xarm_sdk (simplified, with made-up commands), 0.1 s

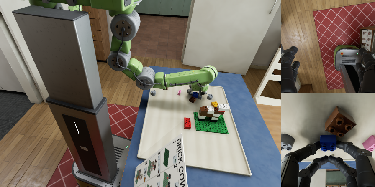R 284 -566 895, 52 8 -85, -16 99 0, 26, tips 18 -20 146, 18 22 146, -18 5 145, -18 -5 145. L 490 358 997, 0 0 -100, 0 -100 0, 126, tips 18 74 147, 18 -74 147, -18 -74 147, -18 74 147. Base. Camera -614 -493 1580, 72 23 -65, 32 -95 1
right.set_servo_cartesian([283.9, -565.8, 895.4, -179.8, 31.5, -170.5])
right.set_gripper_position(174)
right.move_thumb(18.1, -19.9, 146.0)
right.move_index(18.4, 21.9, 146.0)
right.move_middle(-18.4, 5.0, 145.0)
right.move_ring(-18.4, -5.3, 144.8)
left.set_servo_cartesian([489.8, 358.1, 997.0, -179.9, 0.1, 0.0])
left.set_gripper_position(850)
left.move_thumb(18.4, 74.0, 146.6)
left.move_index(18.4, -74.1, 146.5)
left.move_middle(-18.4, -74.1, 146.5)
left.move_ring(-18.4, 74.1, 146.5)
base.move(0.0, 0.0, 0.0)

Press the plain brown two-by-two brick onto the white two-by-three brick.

right.set_servo_cartesian([283.8, -563.9, 897.1, -179.8, 31.5, -170.5])
right.set_gripper_position(76)
right.move_thumb(18.1, -3.2, 139.3)
right.move_index(18.4, -2.9, 136.2)
right.move_middle(-18.4, -15.8, 133.0)
right.move_ring(-18.4, 15.1, 133.3)
left.set_servo_cartesian([489.8, 358.2, 997.0, -180.0, 0.0, 0.0])
base.move(0.2, 0.0, 0.0)
